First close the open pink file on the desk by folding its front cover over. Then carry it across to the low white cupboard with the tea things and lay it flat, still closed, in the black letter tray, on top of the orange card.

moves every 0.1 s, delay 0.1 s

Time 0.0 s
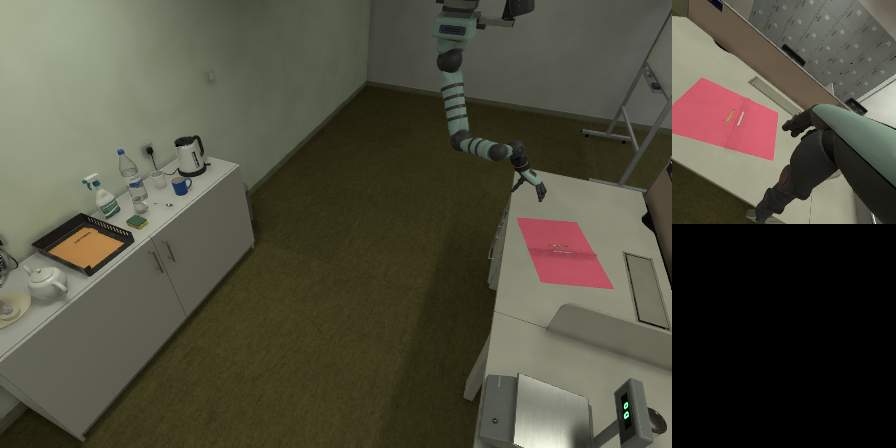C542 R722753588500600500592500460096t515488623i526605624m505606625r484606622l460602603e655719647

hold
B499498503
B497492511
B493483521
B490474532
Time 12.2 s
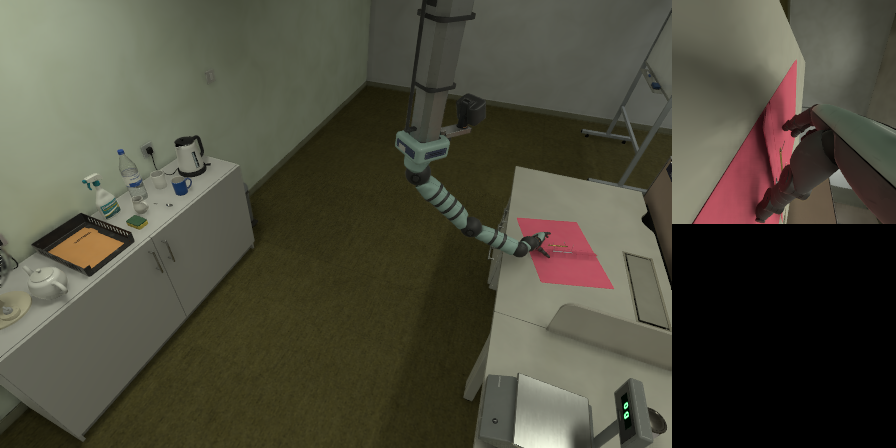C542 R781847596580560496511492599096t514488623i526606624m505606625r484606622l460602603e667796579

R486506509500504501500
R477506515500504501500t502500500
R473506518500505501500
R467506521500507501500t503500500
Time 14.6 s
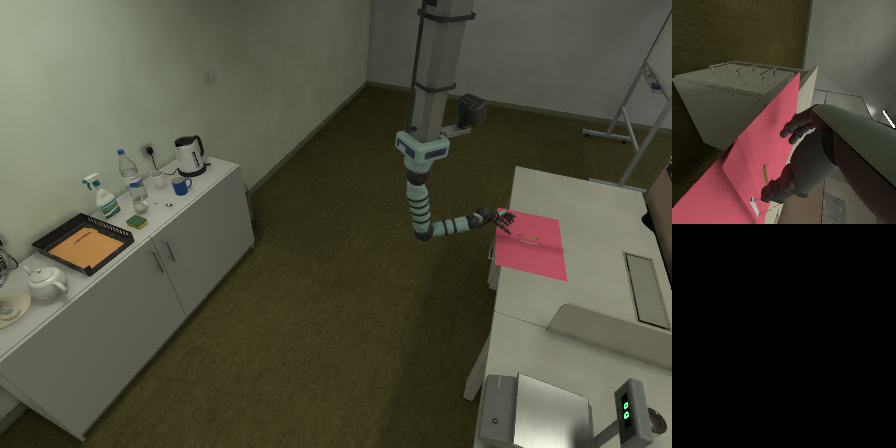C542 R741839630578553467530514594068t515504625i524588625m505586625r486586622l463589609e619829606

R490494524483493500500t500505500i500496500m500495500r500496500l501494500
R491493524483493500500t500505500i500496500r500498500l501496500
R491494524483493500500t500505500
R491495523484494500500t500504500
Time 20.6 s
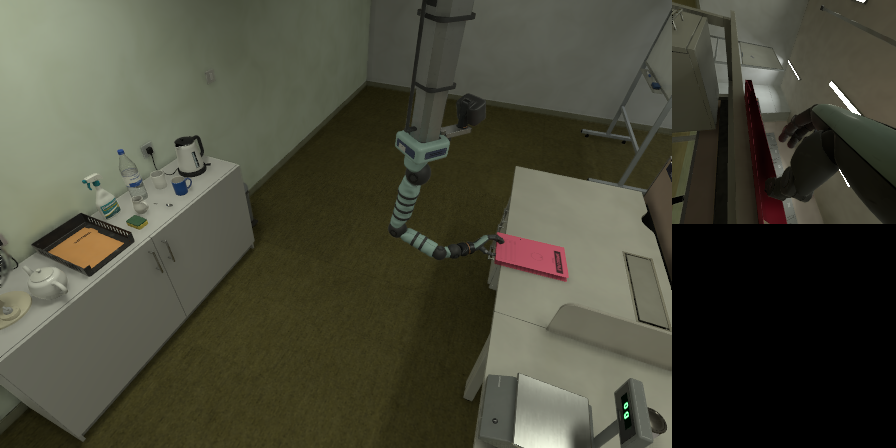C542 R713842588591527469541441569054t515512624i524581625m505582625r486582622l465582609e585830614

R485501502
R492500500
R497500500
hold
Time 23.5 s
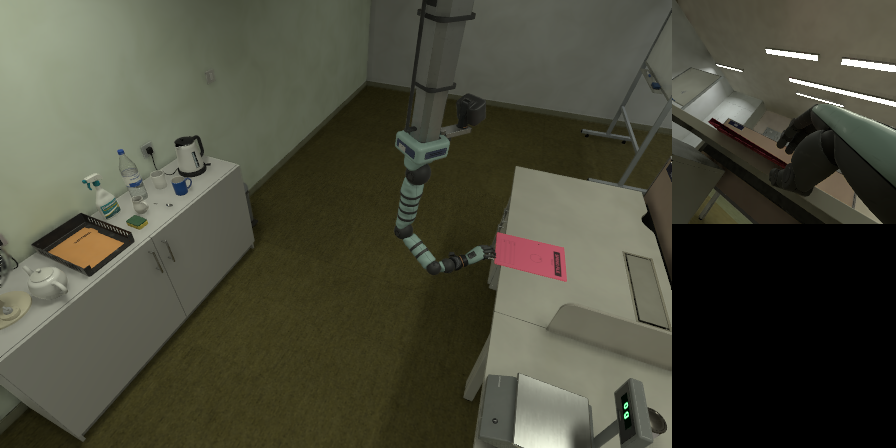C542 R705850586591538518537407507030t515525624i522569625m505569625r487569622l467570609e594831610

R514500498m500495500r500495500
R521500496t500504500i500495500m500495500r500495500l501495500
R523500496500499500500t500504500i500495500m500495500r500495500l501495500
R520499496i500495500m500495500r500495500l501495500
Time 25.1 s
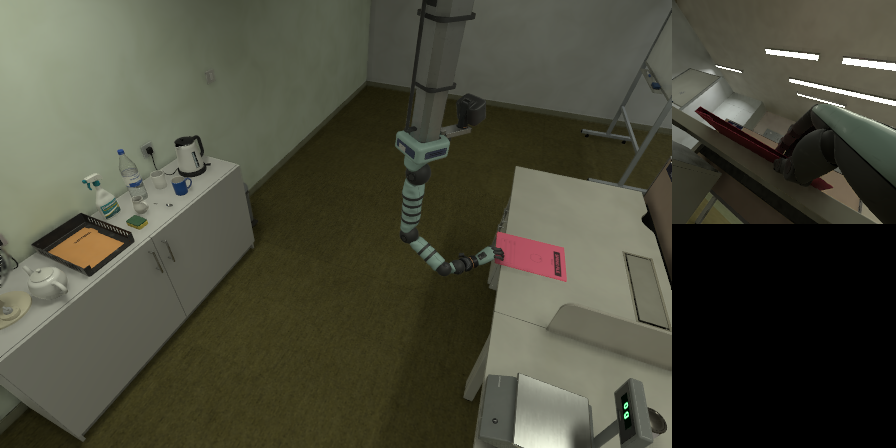C542 R717846584591536519536407508002t515539623i521556626m505556625r489553622l471551610e600831604

R500469500t505536479i498476488
R501463499500501501500
R502458499501502501500
R504455497502506501500
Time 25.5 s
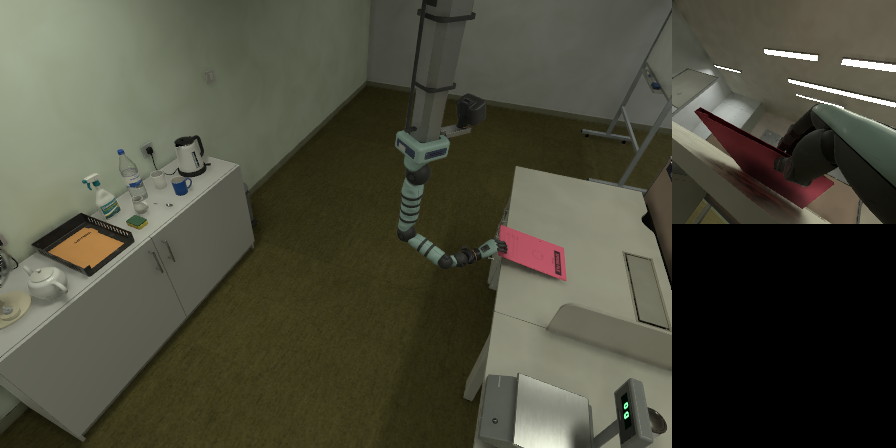C542 R718830583591537518537407507000t515540623i521556626m505554625r489552621l471551610e596831607

R506453495503510500500
R508450494503513500500
R510449492504515500500
R511448491504516499500t505533481i498474487
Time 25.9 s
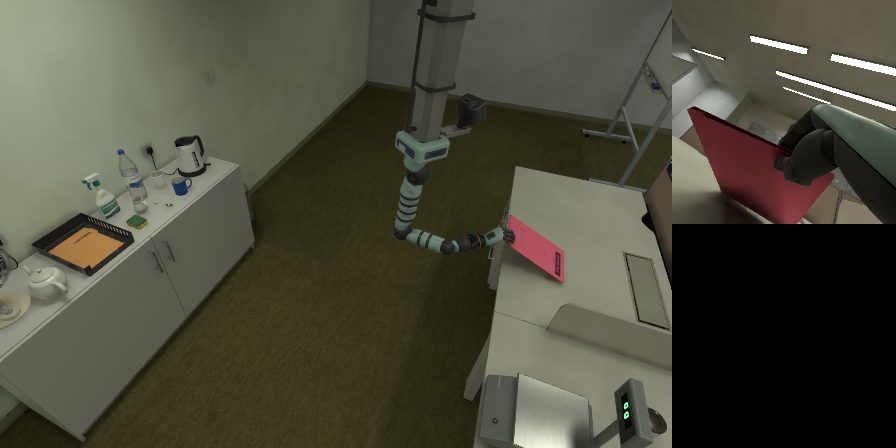C542 R721809580593538503538408495000t515541622i521556626m505555625r489552621l471551610e592831609

R510448491504517499500
R510448491504517499500
R511449491504516499500
R512448491504516500500t504531483i498472485
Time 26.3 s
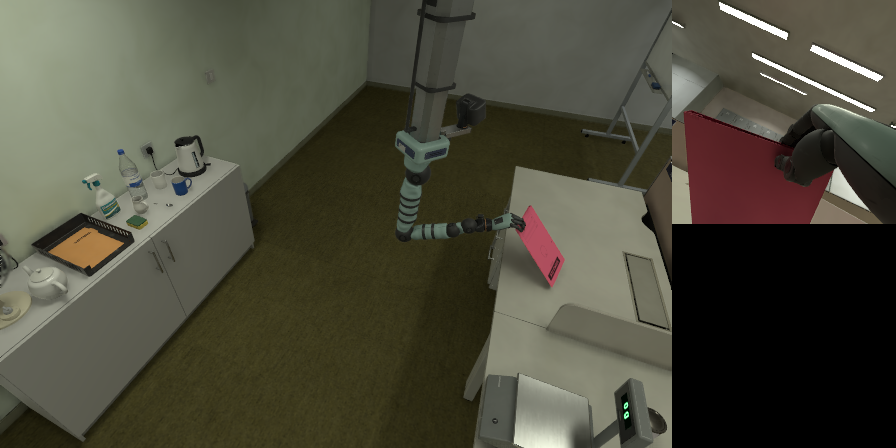C542 R725786575591537484534408480000t516542622i521557626m505555625r489552621l471551610e598831605

R512448492504517500500
R512451493504516500500
R511455494503515500500
R510461494502513500500
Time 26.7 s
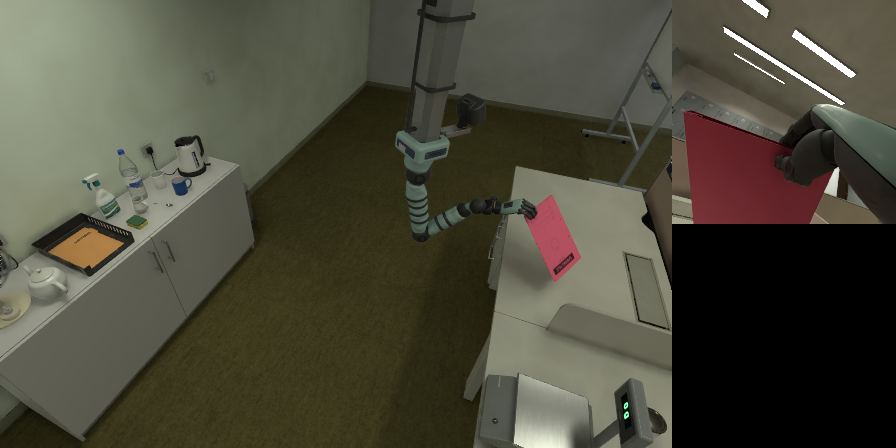C542 R730765571585539466528410466000t516542622i521557626m505555625r489552621l471551610e623828605

R508468495502510500500
R506476496502508500500
R504484497501506500500
R502492499t503530483i498471485
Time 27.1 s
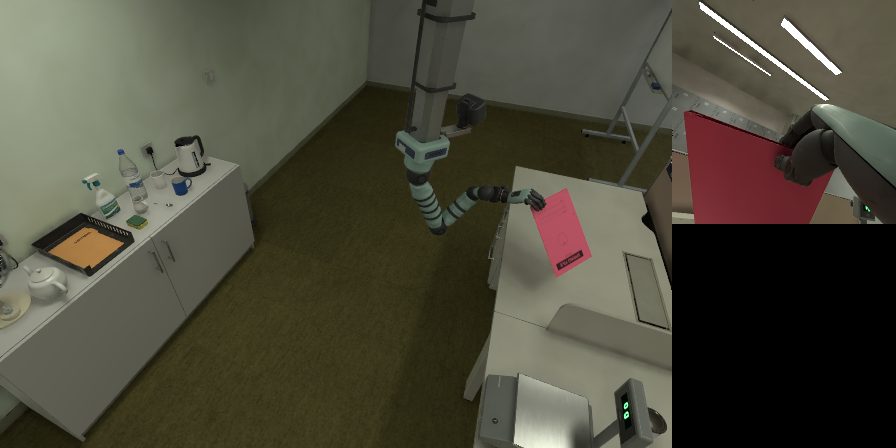C542 R732754569581541457524411460000t516542622i521557626m505555625r489552621l471551610e641821610

hold
hold
hold
hold
B497502496
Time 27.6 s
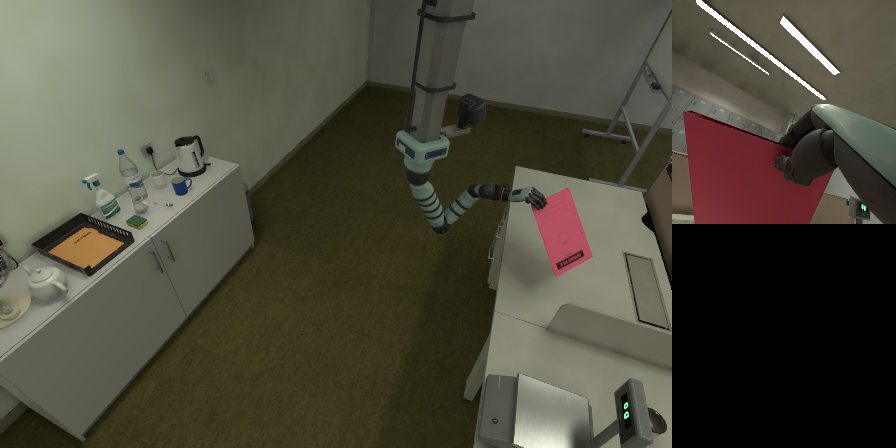C542 R733754569580541457523411460000t516542622i521557626m505555625r489552621l471551610e642821610

B491506488
Rt503529484i498471484 B484511479
B478516471
B472520463
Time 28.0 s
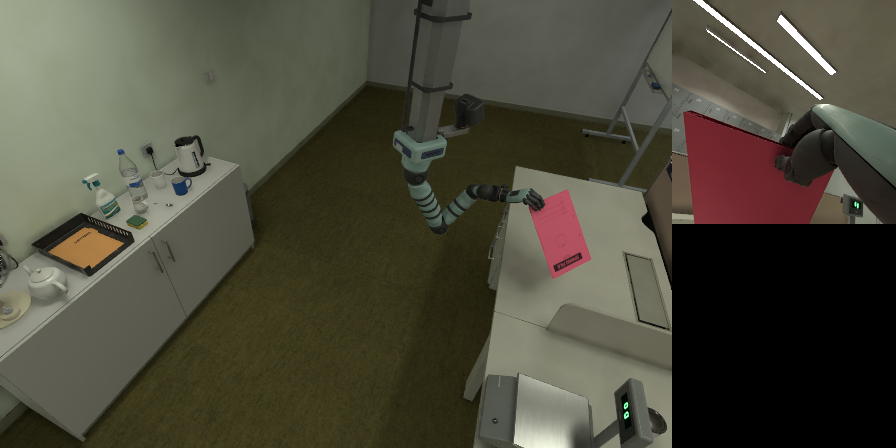C542 R725753564578541453522411459000t516542622i521557626m505555625r489552621l471551610e634821609

B466523456
B461527449
B457531443
R499500501 B453534438
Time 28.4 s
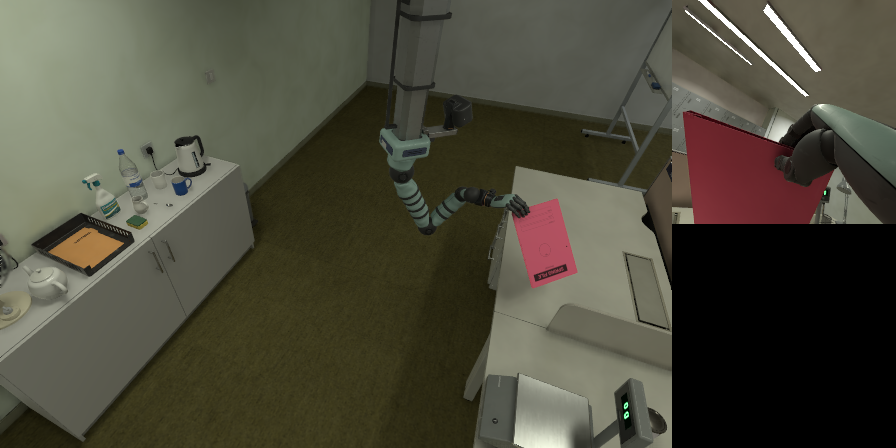C542 R699753550571541442516411457000t516542622i521557626m505555625r489552621l471551610e615821608

B450536433
Rt502529485l501499499 B448539429
B446540427
Ri498470484l501497499 B444541425
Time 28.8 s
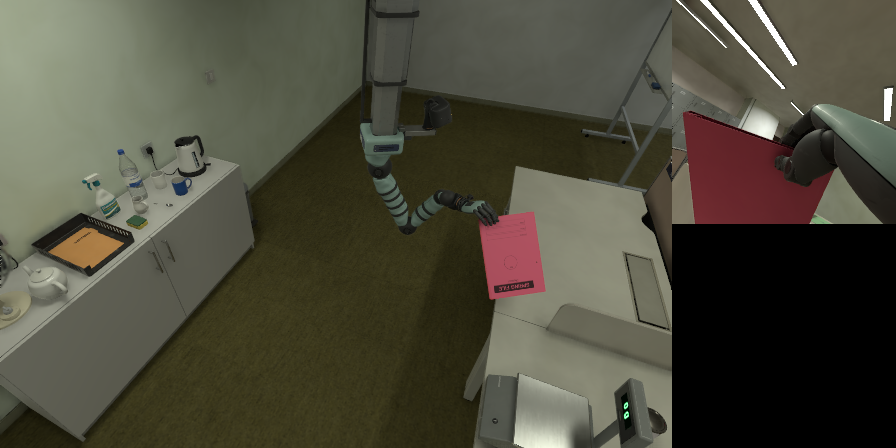C542 R659753537557541429506411454000t515542622i521557626m505555625r489552621l471551609e587821611

B444542424
B444542424
B444541425
B446540427
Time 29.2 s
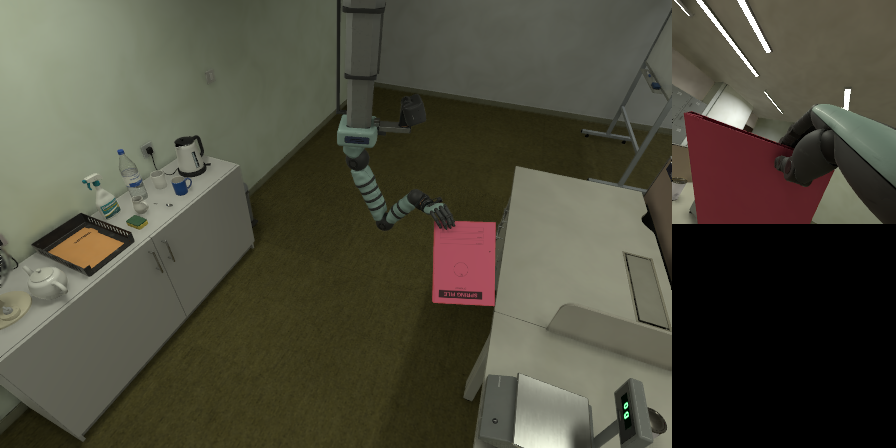C542 R611754532539541418496411454000t515542622i521557626m505554625r489552621l471550609e559821621

B448538431
B451536435
B455533439
Rt503529485i497470483m500490495l500499500 B459530444
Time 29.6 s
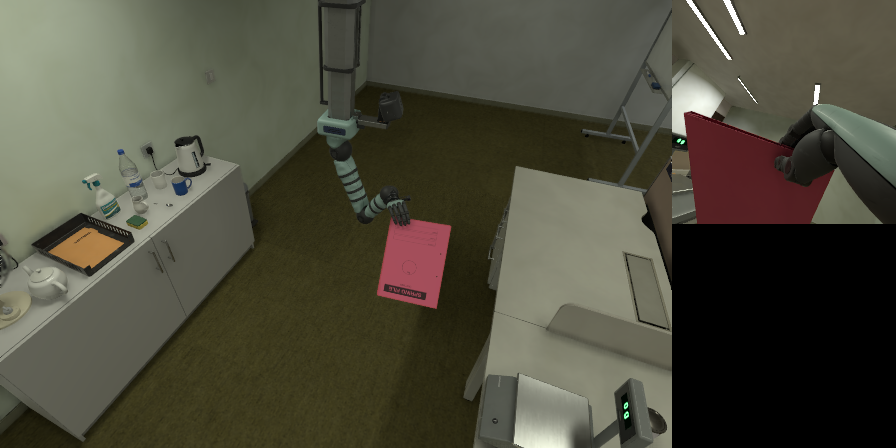C542 R568754538521541411486411456000t515541622i521557626m505554625r489552621l471550609e537821635

B463526451
B468522458
B474518465
B480514473
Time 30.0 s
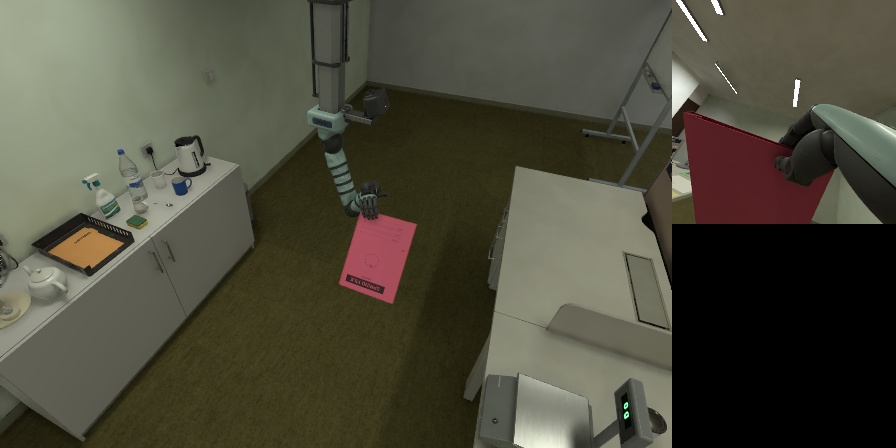C542 R540754547508541409480411459000t515541622i521557626m505554625r489552621l471550609e524821646

B486509482
B492505490
Rt502528486l500499499 B496500495
B496494493
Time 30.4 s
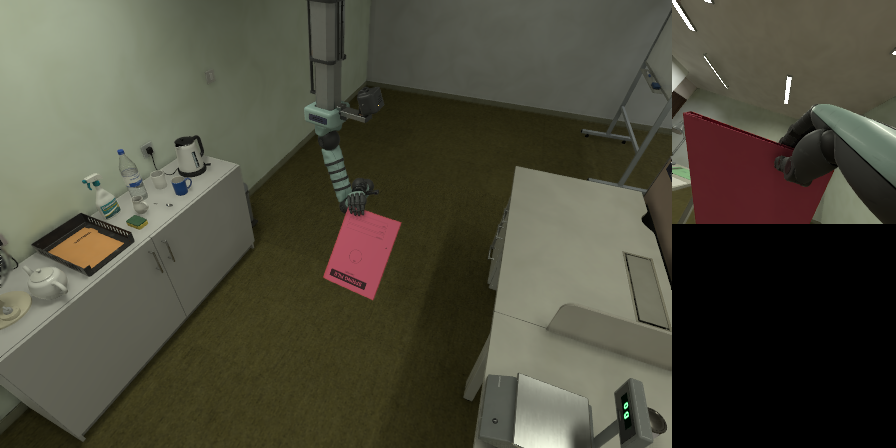C542 R531754551503541409478411460000t515541622i521557626m505554625r489552621l471550609e520821650

B493488486
B488482476
B483475467
B478470459
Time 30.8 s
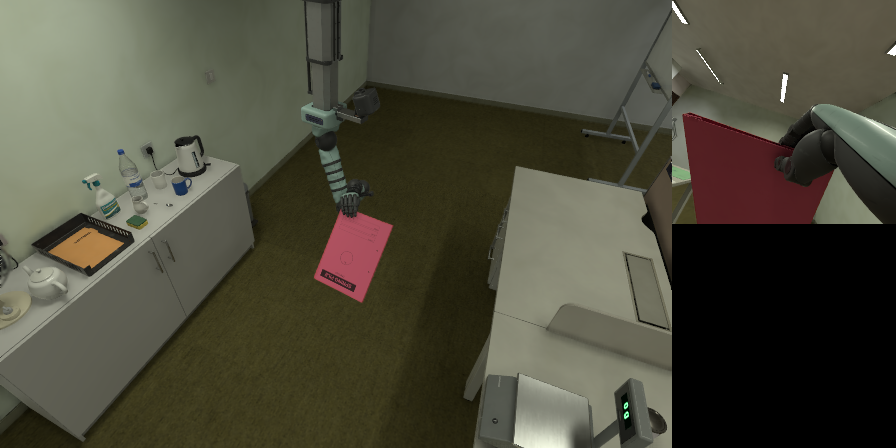C542 R518754546498541409476411461000t515541622i521556626m505554625r489552621l471550609e510821645

B474465452
B471460445
B468455440
B465452435
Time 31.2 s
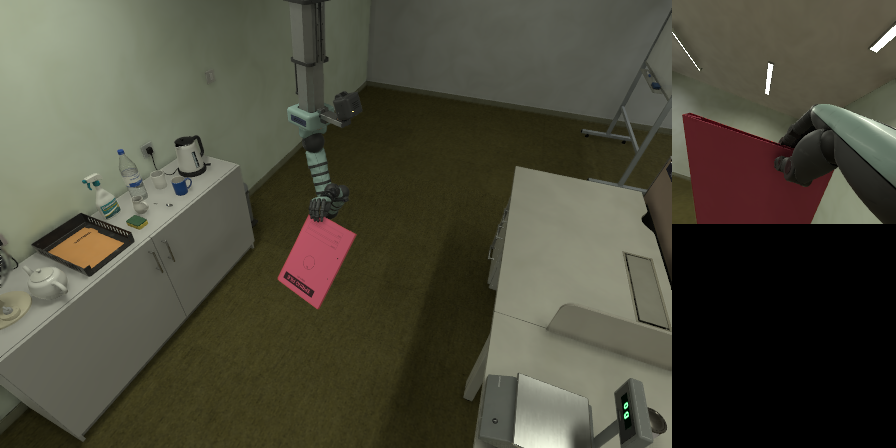C542 R477754538484541410470411465000t515541622i521556626m505554625r489552621l471550609e483821636

B462449430
B460447427
B459446425
B458445424
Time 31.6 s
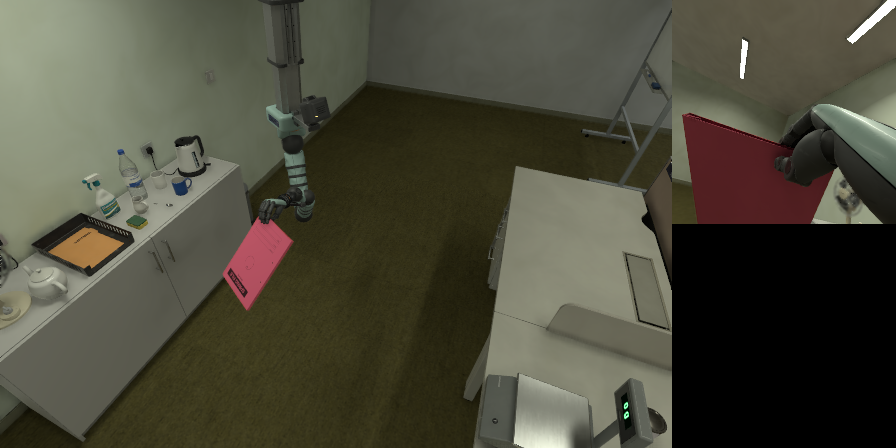C542 R418753537465541415463411473000t515541622i521556626m505554625r489552621l471550609e444821631

B458444423
B459444424
B460446425
B461448428
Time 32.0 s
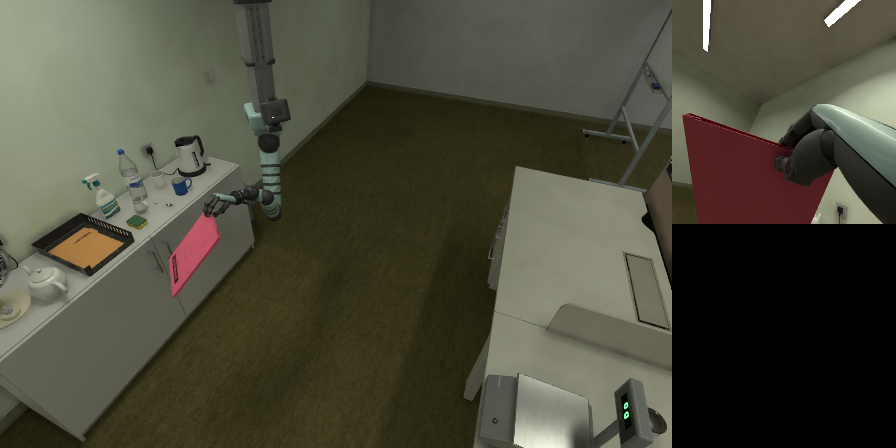C542 R356753550446541426458411482000t515541622i521556626m505554625r489552621l471550609e404821636

B462450431
B465453436
B469457442
B472461447
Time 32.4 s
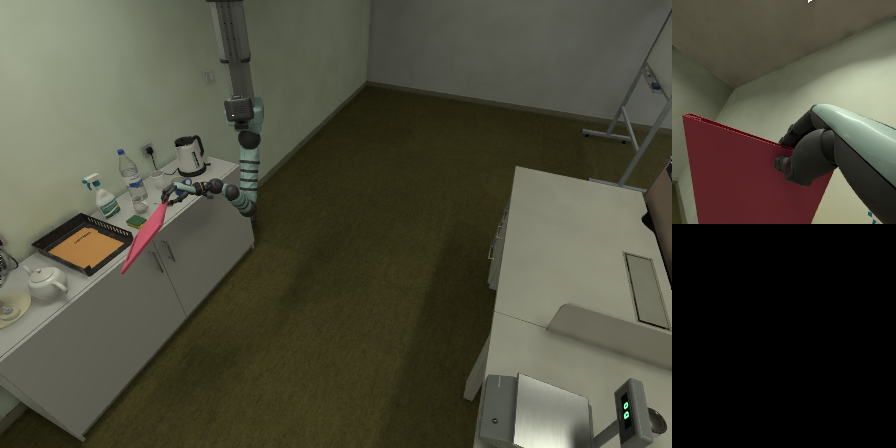C542 R305753574432541439455411491000t515541622i521556626m505554625r489552621l471550609e371821647

B476466454
B480471461
B484477470
B489484478
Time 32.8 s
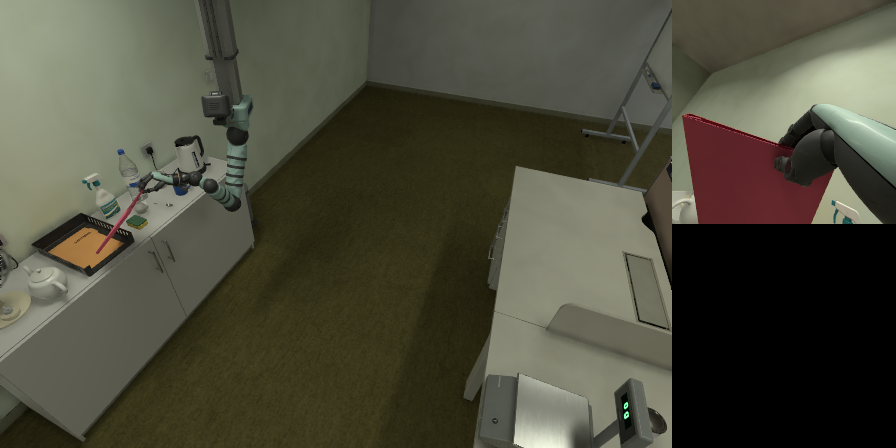C542 R276753594425541448454411497000t515541622i521556626m505554625r489552621l471550609e353821657

B493490486
hold
hold
hold
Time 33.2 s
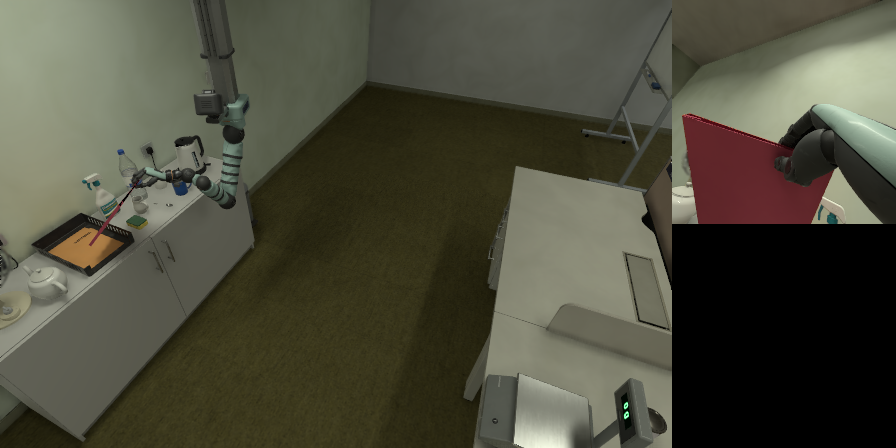C542 R269754600423541451454411499000t515541622i521556626m505554625r489552621l471550609e349821659

hold
hold
Rt503529486m500491495r500496498
hold
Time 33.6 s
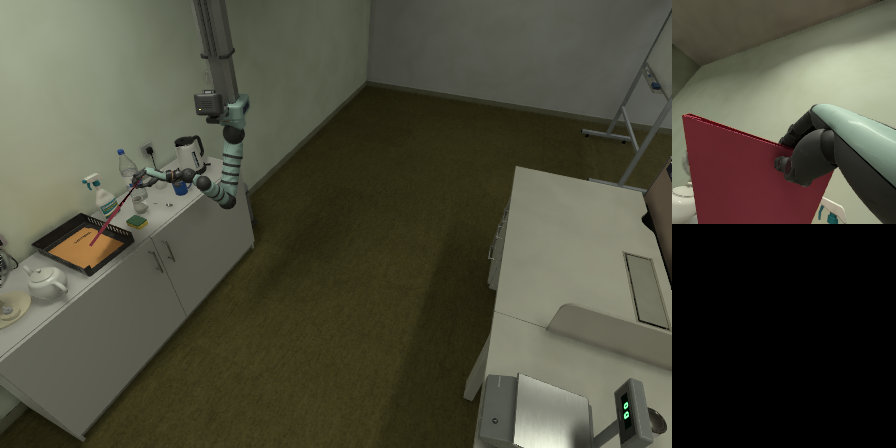C542 R269754600423541451454411499000t515541622i521556626m505554625r489552621l471550609e349821659

hold
R493501497500502500500
R485502494500504500500
R477502490499506501500
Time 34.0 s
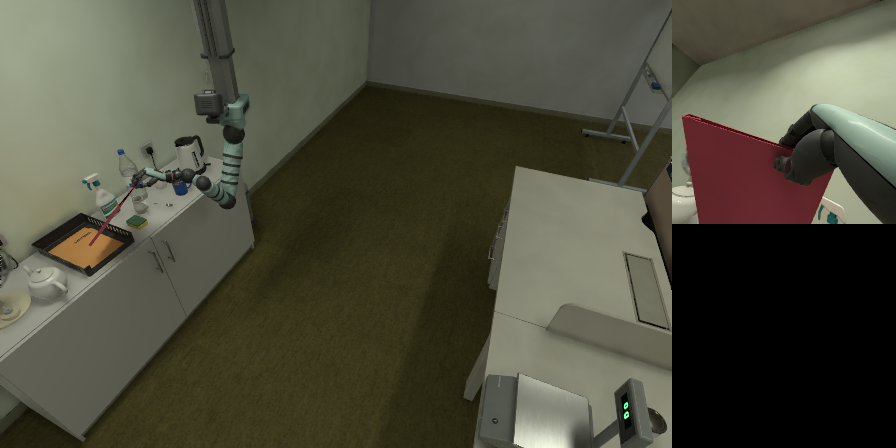C542 R267754599422541453454411500000t515541623i521556626m505554625r489552621l471550609e348820658

R470503487499507501500
R462505484500509500500
R456505482500511500500
R453505480499512501500
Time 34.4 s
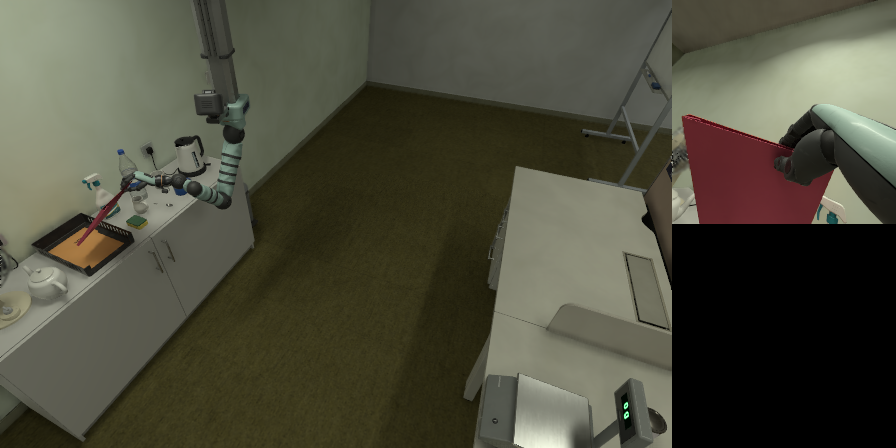C542 R252756593417541462454411506000t515541623i521556626m505554625r489552621l471550609e341814651

R453506480499512501500
R452506480500512500500
R452506481500512500500
R455512485500510501500
